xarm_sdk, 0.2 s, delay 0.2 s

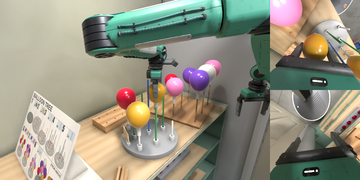R 202 -99 122, 0 0 -100, 50 87 0, 110. L 500 243 217, -1 1 -100, -78 62 1, 79. Base. Camera -136 722 569, 80 -45 -39, -51 -86 -5
right.set_servo_cartesian([202.5, -99.0, 121.9, -180.0, 0.2, 149.9])
right.set_gripper_position(850)
left.set_servo_cartesian([500.1, 243.1, 216.7, 179.2, 0.2, -128.6])
left.set_gripper_position(613)
base.move(0.0, 0.0, 0.0)

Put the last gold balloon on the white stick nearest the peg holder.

right.set_servo_cartesian([202.3, -99.1, 121.9, -180.0, 0.1, 150.0])
left.set_servo_cartesian([500.1, 242.9, 216.5, 179.3, 0.2, -128.6])
left.set_gripper_position(844)
